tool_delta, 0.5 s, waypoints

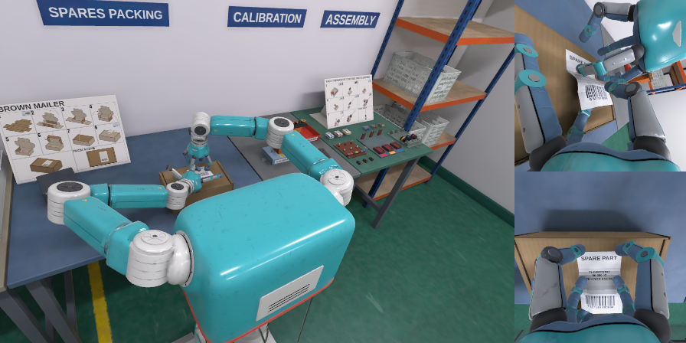R -147 766 951, -8 99 14, 95 11 -28, 61, tips 0 -36 123, 36 0 123, 0 38 124, -40 0 124. L -127 754 876, 22 32 92, -18 -92 36, 23, tips 0 17 124, 96 0 109, 0 -19 124, -93 0 111. Base. Camera 1663, 9 63 78, 99 -14 0

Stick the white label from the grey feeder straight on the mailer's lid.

R492509520496496500498t500500500i500500500m500498499r503500499 L500500500500500500488t500500500i500500500m500502499r497500497 B500500500
